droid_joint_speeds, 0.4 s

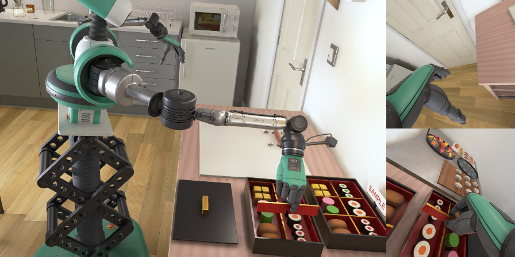R joints 89 60 -84 43 48 -94 101, 479 -694 92, -2 -6 -100, -46 -88 6, 0, tips 15 41 124, 16 55 125, 6 45 64, -10 42 57, -22 41 52. L joints 65 96 -42 132 75 -75 50, 423 339 211, 0 0 -100, -98 -18 0, 96, tips 15 12 123, 21 -106 124, 4 -106 125, -13 -107 122, -28 -104 102. Torso joints 253. Base. Camera -73 -1354 689, 32 85 -43, 95 -32 7

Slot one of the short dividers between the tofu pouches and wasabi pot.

[-0.03, 0.03, -0.01, 0.09, -0.02, 0.00, 0.06, 1.00, 0.000, 0.000, 0.000, 0.000, 0.000, 0.000, 0.000, 0.000, 0.000, 0.000, 0.000, 0.000, 0.000, 0.000, 0.000, 0.00, 0.00, 0.00, 0.00, 0.00, 0.00, 0.00, 0.00, 0.000, 0.000, 0.000, 0.000, 0.000, 0.000, 0.000, 0.000, 0.000, 0.000, 0.000, 0.000, 0.000, 0.000, 0.000, 0.000, 0.000, 0.000, 0.000]
